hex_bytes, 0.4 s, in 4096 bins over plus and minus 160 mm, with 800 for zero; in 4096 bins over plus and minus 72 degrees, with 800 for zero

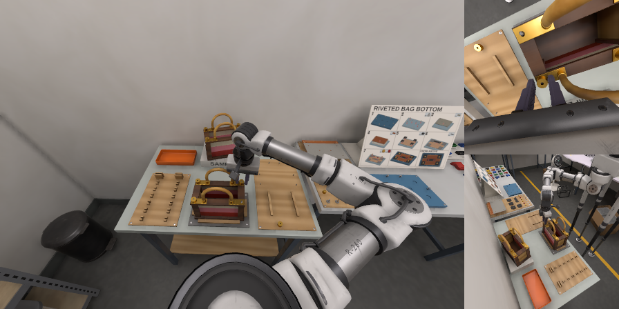R 38 520 384, 0 100 1, -99 0 16, 25. Base. Camera 664, 0 70 72, 100 0 0

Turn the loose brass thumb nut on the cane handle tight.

7FC7FE8008017FD3EDE93800800800
